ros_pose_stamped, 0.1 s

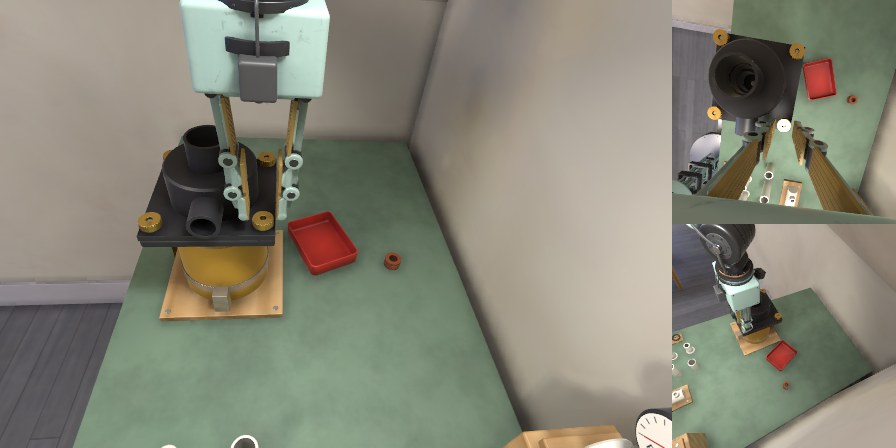R 631 -556 249, 2 2 -100, 3 -100 -2, 35. Camera 250 -584 581, 70 -13 -70, -10 -99 9
pose: {position: {x: 0.6306, y: -0.5564, z: 0.2486}, orientation: {x: -1.000, y: -0.015, z: -0.013, w: 0.012}}
gripper: {position: 0.0352}

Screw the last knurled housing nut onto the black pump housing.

pose: {position: {x: 0.6308, y: -0.5564, z: 0.2486}, orientation: {x: -0.979, y: -0.201, z: -0.014, w: 0.012}}
